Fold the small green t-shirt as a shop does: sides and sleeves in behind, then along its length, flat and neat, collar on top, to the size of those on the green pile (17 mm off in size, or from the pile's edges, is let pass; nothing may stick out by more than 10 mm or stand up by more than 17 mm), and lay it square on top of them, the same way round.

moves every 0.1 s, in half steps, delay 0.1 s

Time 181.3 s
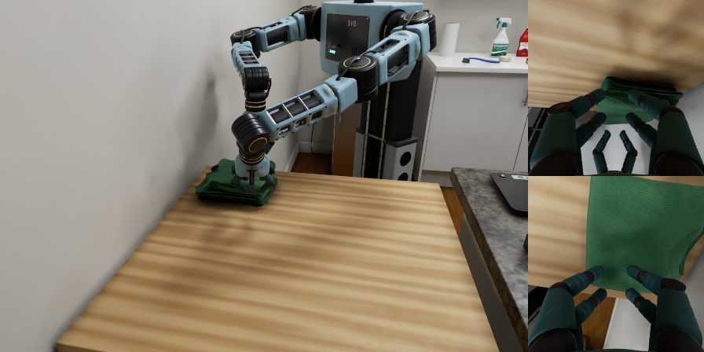C526 R493619534495600501400495502027t518478630i519521630m481521631r481479631e485551608 L492623489497583556400496501027t518522631i519479631m481479630r481521630e562557489

R540498504503506527500t500499501m500502501r500497501 L536492511484498529500
R541500505501508528500m500505501r500495501 L533494514483498531500i500495501
R543500506503508530500 L530496514482498532500t500501500
R543502506504508531500 L530498514480498534500
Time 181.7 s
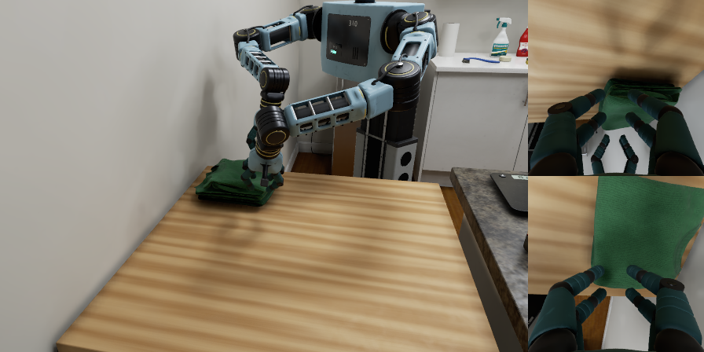C526 R499619534480598503402480505029t518477631i519522631m481522631r481477631e487550604 L497622490483586547402480501030t518523631i519477631m481478631r481522631e580557478

R543500506503508532500 L532498513481498536500
R543500506503510532500 L530500514481498536500
R541502505503510535500 L528500514479498538500
R540504506503510535500 L525502517478498537500
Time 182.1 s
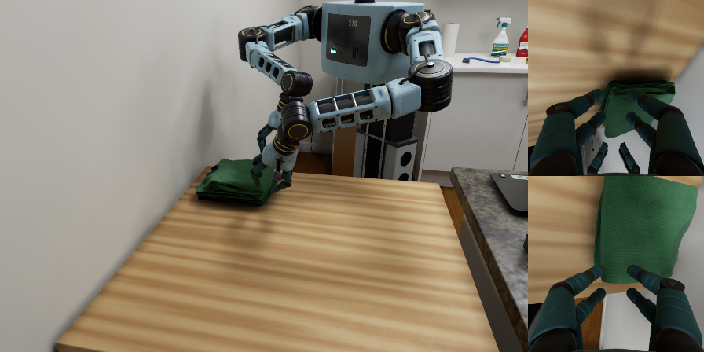C526 R505619535463593506408463510030t518477631i519523631m481523631r481477631e492549598 L501622491465586537408462503030t518523631i519477631m481478631r481523631e595556474

R537510507505510534500 L522506517478498537500
R534516507505508534500 L521510519479500535500
R531524507503508532500 L519516517480500534500
R529528507502508531500 L516518518482500532500
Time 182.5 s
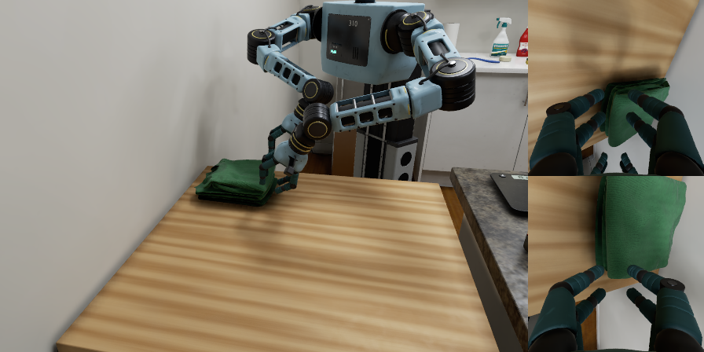C526 R510621535447584511417446513030t518477631i519523631m481523631r481477631e499551590 L504624493448582526417445508030t518523631i519477631m481478631r481523631e605555473

R527532509501508528500 L515520519483498531500
R523532507503508527500 L514520518483498528500
R520530507503506524500e550534478 L512518516484498526500
R516526506502504518500e542534484 L508514515488500522500
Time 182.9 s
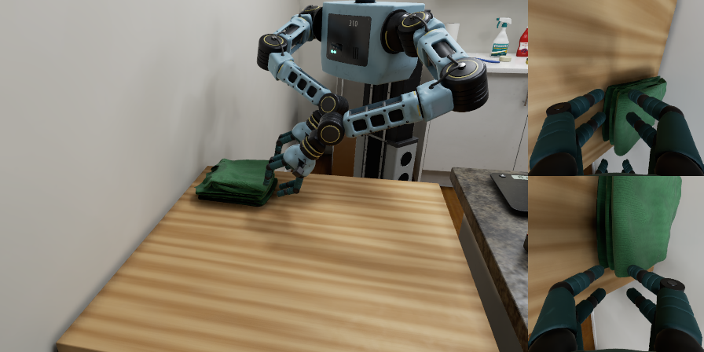C526 R514626536435575514427433515030t518477631i519523631m481523631r481477631e508555585 L506627495436574518427433513030t518523631i519477631m481478631r481523631e611556473

R512516505502502513500e528526493 L505510512492500515500
R506508505
hold
hold
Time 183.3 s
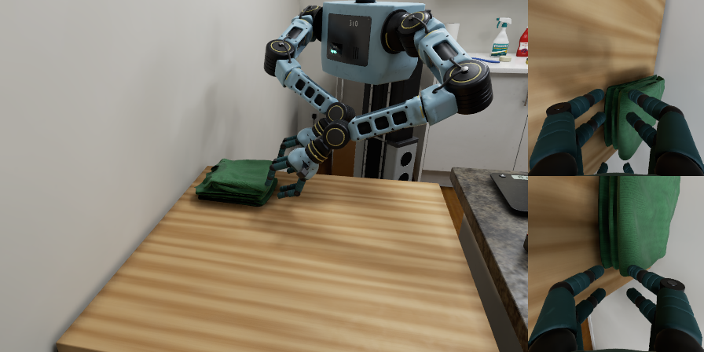C526 R515628536431571516431429515030t518477631i519523631m481523631r481477631e511558584 L506628496431571516431429515030t518523631i519477631m481478631r481523631e612558474

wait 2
R500500503t500498500i500502500m500502500r500498500 L500498503t500502500i500498500m500497500r500502500
R496500504 L494500503
R493502505i500502500 L489502503m500498500r500502500
R490502505 L486502504
R490502505499502499500 L486502504
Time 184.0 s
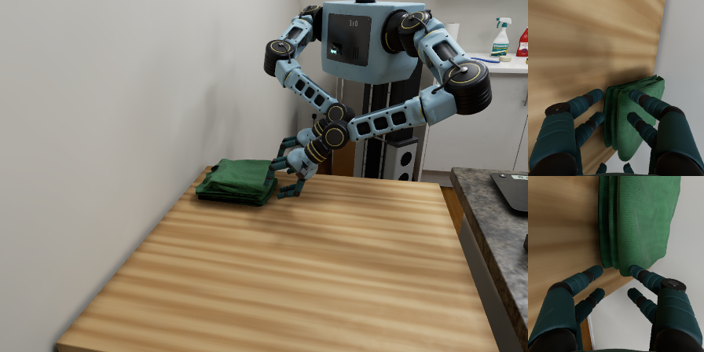C526 R514629537431571516431429515033t518475631i519524631m481525631r481475631e511558584 L505628496431571516431429515033t518525631i519475631m481475631r481524631e612558474

R490502505t500498500i500503500m500502500r500498500 L486502504499500501500t500502500i500498500m500498500r500503500
R490502505 L486502504
R489504506i500502500r500498500 L488502505r500502500
R488504508 L488504505
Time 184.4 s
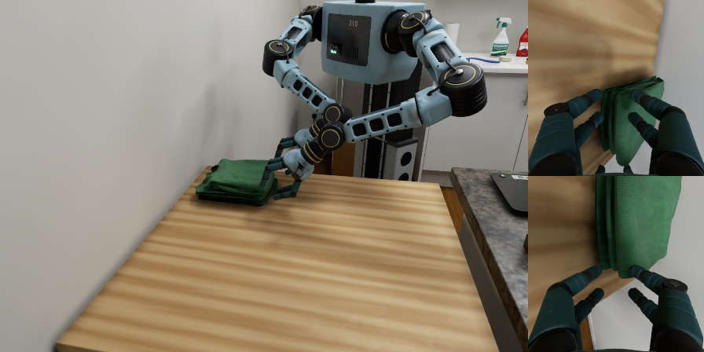C526 R513629537432571516431430516037t518473631i519527631m481526631r481474631e510558585 L503629497431571516431429516037t518527631i519474631m481474631r481527631e609559474

R486504506 L486504506
R486504506t500499500i500501500m500502500r500499500 L486504506t500501500i500499500m500498500r500501500
R486504506 L486504506
R486504506m500501500r500499500 L486502506i500499500m500499500
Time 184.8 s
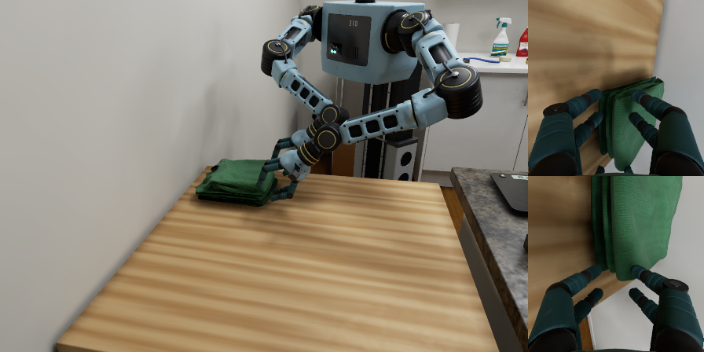C526 R510630538432571516431430516038t518473631i519527631m481527631r481473631e508558586 L500630497431570516431429516038t518527631i519473631m481473631r481527631e607561475

R486504506 L486502506
R486502506 L486500506
R486498506 L488498505
R488494505 L488494505
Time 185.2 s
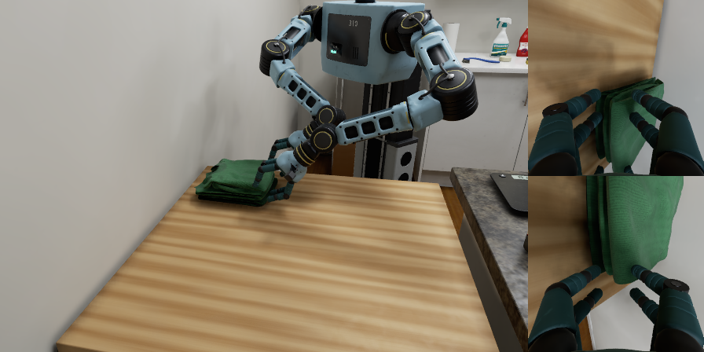C526 R508631538432571516431430516039t518472631i519528631m481528631r481472631e507558587 L498631498431570516431429516039t518528631i519472631m481472631r481528631e605562475

R488490505 L489490506
R490488505 L489488506
R490486505 L492488506
R492486506 L492486506
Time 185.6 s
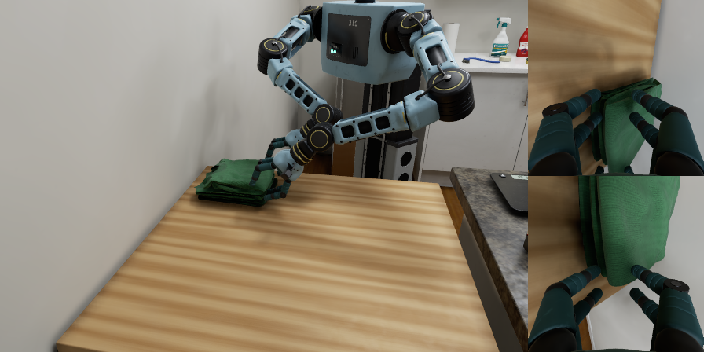C526 R506629539432571516431430516039t518472631i519528631m481528631r481472631e505557587 L496629498431570516431429516039t518528631i519472631m481472631r481528631e604562475

R490486505 L492486506
R490488505 L490486505
R490488505 L490488505
R490488505 L490488505
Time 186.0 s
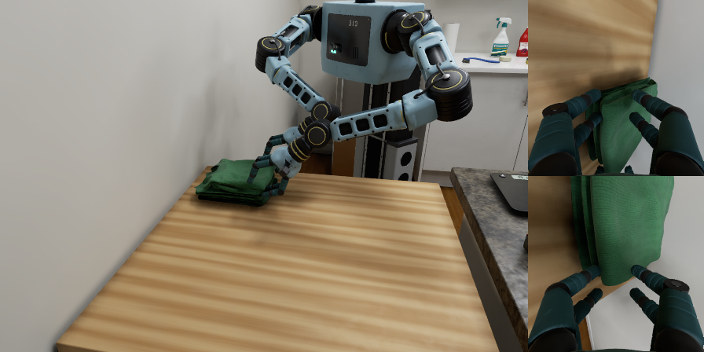C526 R505628539432571516431430516039t518472631i519528631m481528631r481472631e504556588 L495627498431570516431429516039t518528631i519472631m481472631r481528631e603562475

R489490506 L489490506
R486494506 L486492506
R486496506 L486496506
R486500506 L486498506
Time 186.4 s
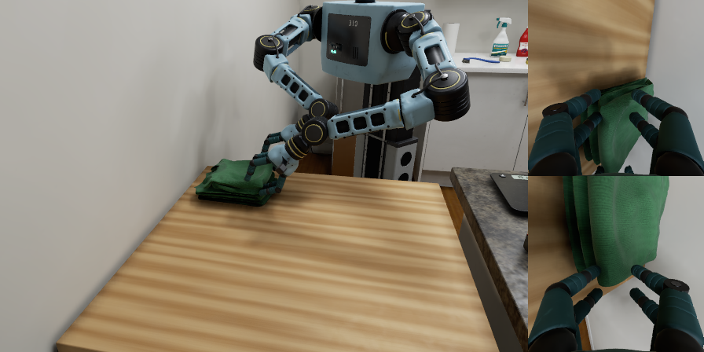C526 R503626539432571516431430516039t518472631i519528631m481528631r481472631e502555589 L493626499431570516431429516039t518528631i519472631m481472631r481528631e601562475

R486502506 L486502506
R486504506 L486502506
R486504506 L486504506
R486502506 L489502506
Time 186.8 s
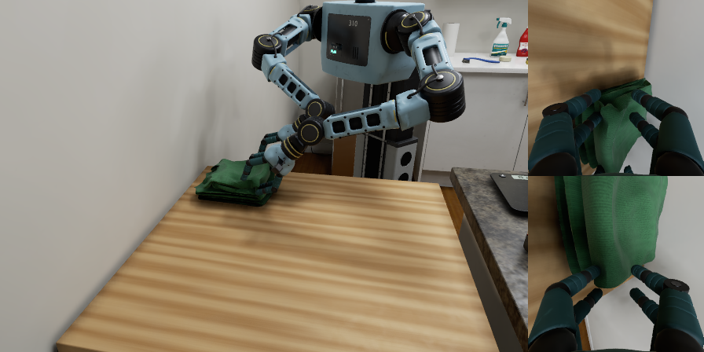C526 R500627540432571516431430516039t518472631i519528631m481528631r481472631e501554590 L490627499431570516431429516039t518528631i519472631m481472631r481528631e599563476

L492502506
hold
hold
R500500503
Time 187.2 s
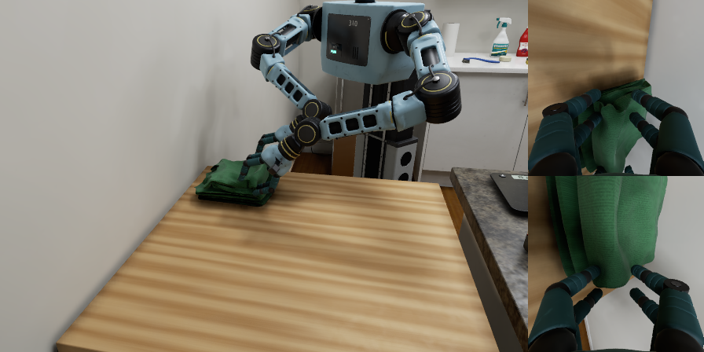C526 R499627540432571516431430516039t518472631i519528631m481528631r481472631e500554590 L489627500431570516431429516039t518528631i519472631m481472631r481528631e598563476

Rt500499499
L500498503
Lm500500499e494492497
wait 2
Rt500500501
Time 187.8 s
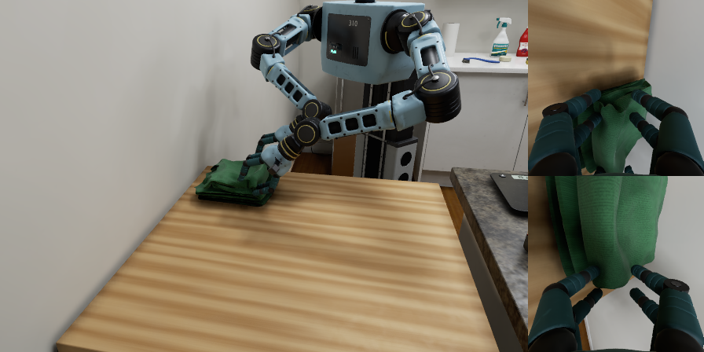C526 R499627540432571516431430516040t518471630i519528631m481528631r481472631e500554590 L489627500431570516431429516039t518528631i519472631m481472631r481528631e597563476

hold
hold
Lm500500501
hold
Rt500501500
hold
hold
hold
hold
Rt501500499
hold
hold
hold
Rt499500501 Lm500501499
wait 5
Rt500499499 Lm500499501
hold
hold
R500496503 L500496503
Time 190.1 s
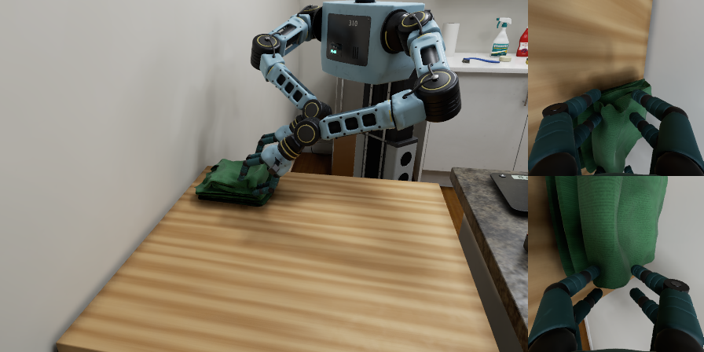C526 R499627540432571516431430516040t518472631i519528631m481528631r481472631e500554590 L489627500431570516431429516039t518528631i519472631m481471631r481528631e597562476

R501492501499498501500t500500501 L500492503
R500488500500498503500 L502488504
R501486499 L503486506
R503486497 L506486505
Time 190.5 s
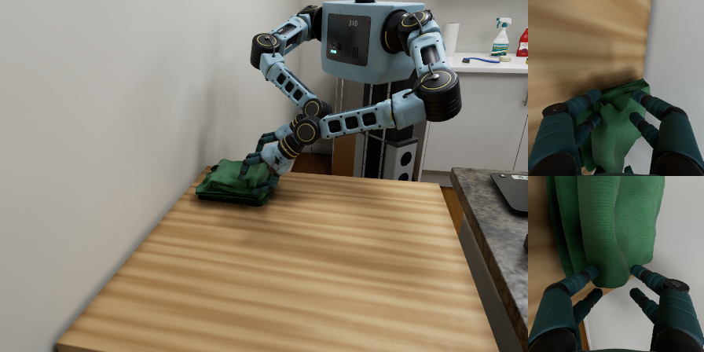C526 R499626540431570515431429516040t518471631i519528631m481528631r481472631e500554590 L489626500431570516431429516039t518528631i519472631m481471631r481528631e598562475

R506484497 L506484505
R506484497 L507484507
R504484498 L506484505501500499500
R501484499 L505484507
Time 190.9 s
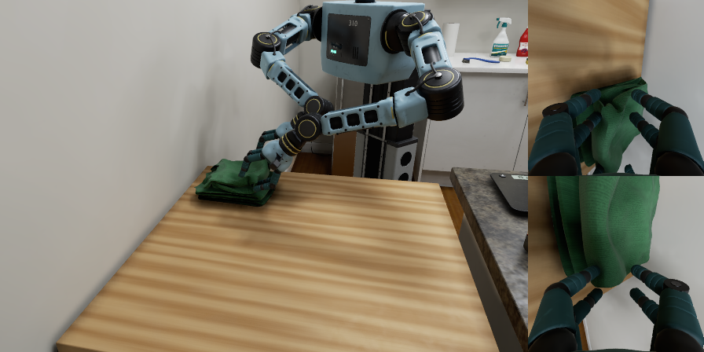C526 R499624539431570515431429516040t518471631i519528631m481528631r481472631e501552589 L490624500431571516431429516039t518528631i519472631m481471631r481528631e599561475

R501484499 L503484508
R500486497 L503484508
R499486499 L500486508
R499488501 L497488506
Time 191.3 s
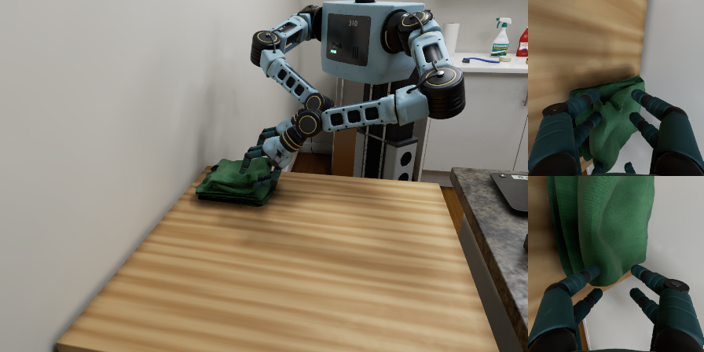C526 R499621538431570516431429515040t518471631i519528631m481528631r481472631e501551589 L490621501431571516431429515039t518528631i519472631m481471631r481528631e599560475

R496494507 L494494503
R496500510 L492500500
R494506513 L491504498
R495508514 L491506495
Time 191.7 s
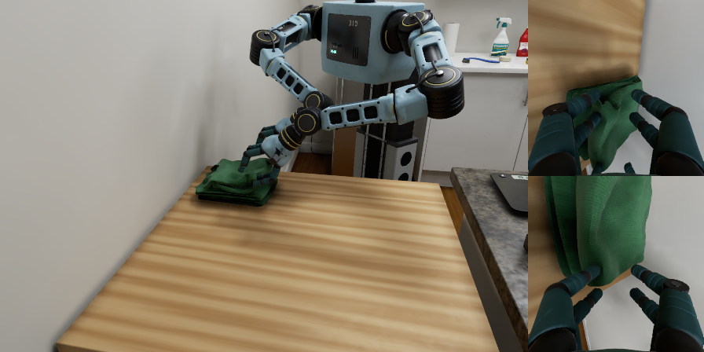C526 R499621539431570515431429516040t518471631i519528631m481528631r481472631e500551590 L489621501431571516431429515039t518528631i519472631m481471631r481528631e598560475

R495508514 L493508493
R496508513 L493508496
R496510513 L493510496
R496512513 L493510496
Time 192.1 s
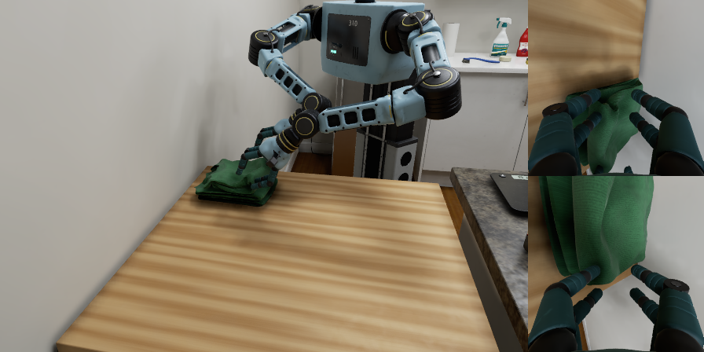C526 R498622541431570515431429516040t518471631i519528631m481528631r481472631e499551591 L488622500431571516431429515039t518528631i519472631m481471631r481528631e597561475

R496512513 L493510496
R496512510 L494512497
R495512506 L496512502
R494512503 L497512506
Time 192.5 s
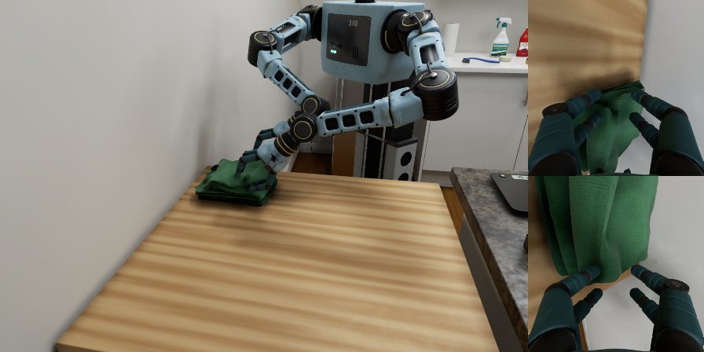C526 R497625542431570515431429516040t518472631i519528631m481528631r481472631e498552592 L486625499431571516431429515039t518528631i519472631m481471631r481528631e596562476

R494512500t500500499 L498512509
R494510497 L498510511
R494510495 L496510513
R494508495 L496508513
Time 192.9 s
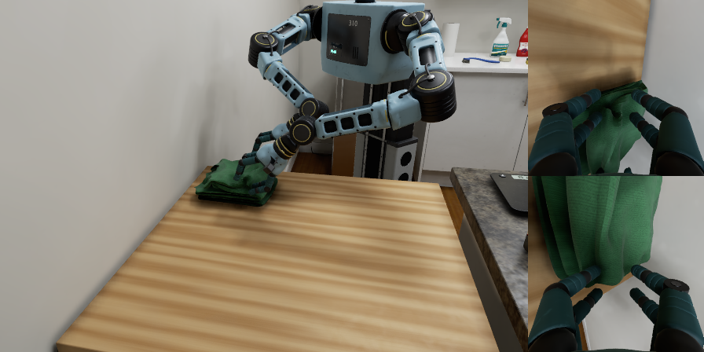C526 R496626541431570516431429516039t518472630i519528631m481528631r481472631e499553591 L486626500431571516431429515039t518528631i519472631m481472631r481528631e595563476

hold
R497502500t501499501
hold
Lm500499500
hold
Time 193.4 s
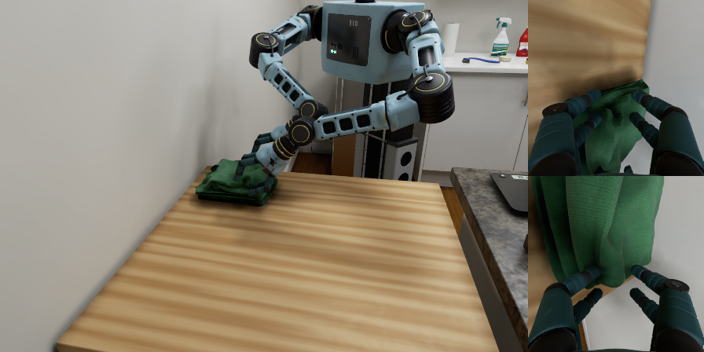C526 R495627541431570515431429515038t519473631i519528631m481528631r481472631e499553591 L486627501431571516431429515039t518528631i519472631m481473631r481528631e594564477

Rt500498501
hold
Rt500497500 Lm500498500
Rt500497500
L501500501
R503502503 L503500500499500501500m500498500
R509502502499500499500t500497501 L507500498
R513502501 L511500499
R514502499t500496501 L514500499
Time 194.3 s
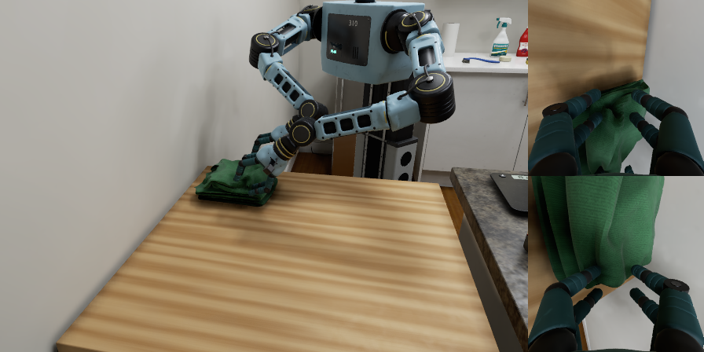C526 R496627541431571515431429516038t519473631i519528631m481528631r481472631e499554591 L486627500431571516431429516039t518528631i519472631m481472631r481528631e595564476

R517500499 L517500499m500498501
R517500499 L517500499
R517500499t500495500 L517498499
R517500499 L514498499m500501500
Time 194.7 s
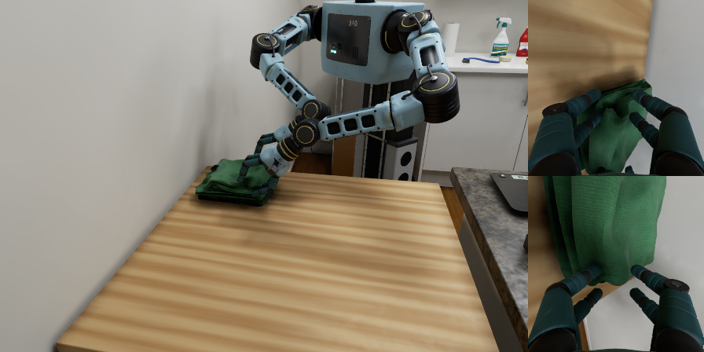C526 R499627540431571515431429516040t519472631i519528631m481528631r481472631e501554590 L489627500431571516431429516039t518528631i519472631m481471631r481528631e597563476

R517500499 L514498499
R516500501 L514498499
R516500501 L517498499
R516500501t500499500 L517498499
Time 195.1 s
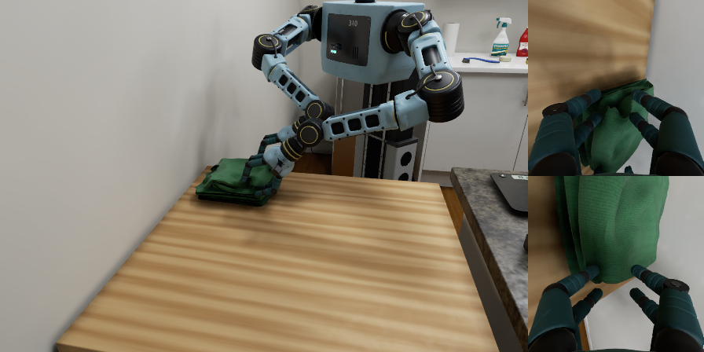C526 R501627540431571515431429516042t519470631i519528631m481528631r481472631e502554589 L491627499431571516431429516039t518528631i519472631m481472631r481528631e600562475

R517500499 L517498499
R517498499 L516498501
R515498498t500501500 L516500501
R514498499t500502500 L516498501
